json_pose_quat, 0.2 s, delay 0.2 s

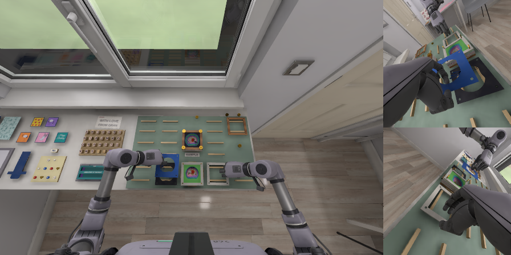R 235 -204 52, 0 0 -100, 0 100 0, 25, tips 15 27 124, 22 67 125, 5 67 125, -11 40 66, -27 38 59. L 289 183 82, -3 0 -100, -17 99 1, 7, tips 15 -30 108, 22 -59 109, 5 -44 66, -12 -42 58, -28 -40 53. Base. Head 0 69. Camera 216 0 814, 36 0 -93, 0 -100 0
{"right": {"position": [0.235, -0.204, 0.052], "rotation": [0.000, 0.001, -1.000, -0.002], "gripper": 0.025, "thumb": [0.015, 0.027, 0.124], "index": [0.022, 0.067, 0.125], "middle": [0.005, 0.067, 0.125], "ring": [-0.011, 0.040, 0.066], "little": [-0.027, 0.038, 0.059]}, "left": {"position": [0.289, 0.183, 0.082], "rotation": [0.015, 0.086, -0.996, -0.004], "gripper": 0.007, "thumb": [0.015, -0.030, 0.108], "index": [0.022, -0.059, 0.109], "middle": [0.005, -0.044, 0.066], "ring": [-0.012, -0.042, 0.058], "little": [-0.028, -0.040, 0.053]}, "base": [0.000, 0.000, 0.000], "head": [0.002, 1.198]}

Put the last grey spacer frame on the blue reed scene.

{"right": {"position": [0.235, -0.205, 0.052], "rotation": [-0.001, 0.001, -1.000, -0.001], "gripper": 0.024}, "left": {"position": [0.257, 0.097, 0.078], "rotation": [0.023, 0.090, -0.996, 0.003], "gripper": 0.000, "thumb": [0.016, -0.034, 0.106], "index": [0.022, -0.055, 0.107], "middle": [0.005, -0.044, 0.067], "little": [-0.027, -0.040, 0.053]}, "head": [-0.001, 1.198]}
